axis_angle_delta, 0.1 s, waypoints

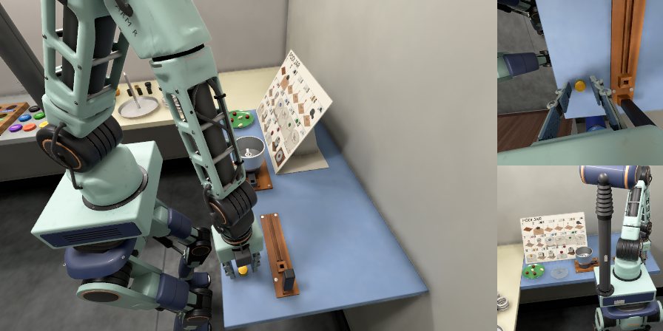R 308 -171 834, 0 0 -100, 99 15 0, 46. Base. Camera 320 -415 1435, 6 71 -70, 99 -14 -5

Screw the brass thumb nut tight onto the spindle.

position: 0.0 0.0 0.0; rotation: -0.85 -0.52 0.09 0.3; gripper: 1.3
base: 0.1 -0.1 0.0
